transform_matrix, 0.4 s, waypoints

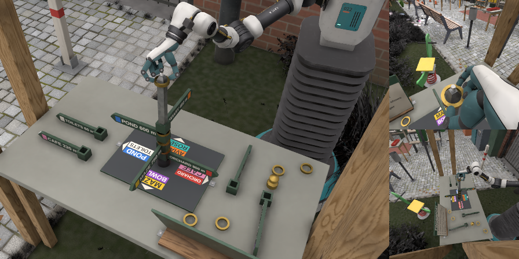R 624 -568 412, 48 28 -83, 50 -86 0, 27, tips 16 19 107, 16 77 108, 6 45 63, -10 42 56, -22 42 51. Base. Camera 1486 -245 1187, -66 -16 -73, -28 96 4
matrix: 0.715 0.505 0.484 0.624 0.417 -0.863 0.285 -0.568 0.561 -0.002 -0.828 0.412; gripper: 0.027; thumb: 0.016 0.019 0.107; index: 0.016 0.077 0.108; middle: 0.006 0.045 0.063; ring: -0.010 0.042 0.056; little: -0.022 0.042 0.051
base: 0.000 0.000 0.000

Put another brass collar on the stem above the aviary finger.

matrix: 0.715 0.505 0.483 0.624 0.417 -0.863 0.285 -0.567 0.561 -0.003 -0.828 0.293; gripper: 0.012; thumb: 0.016 0.028 0.104; index: 0.017 0.065 0.104; ring: -0.010 0.042 0.057; little: -0.021 0.041 0.051
